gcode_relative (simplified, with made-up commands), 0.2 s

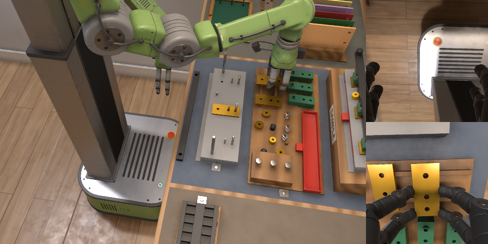R 509 3 859, 0 0 -100, 0 100 0, 29, tips 18 -23 146, 18 22 147, -18 23 146, -18 -23 146. L 127 180 602, 0 0 -100, 0 -100 0, 126, tips 18 74 147, 18 -74 147, -18 -74 147, -18 74 147. Base. Camera 357 -750 1692, -10 55 -83, 99 17 -1

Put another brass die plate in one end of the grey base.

T1 G91 G1 X-14.0 Y-2.8 Z27.0 A0.0 B0.0 C0.0 S14.1
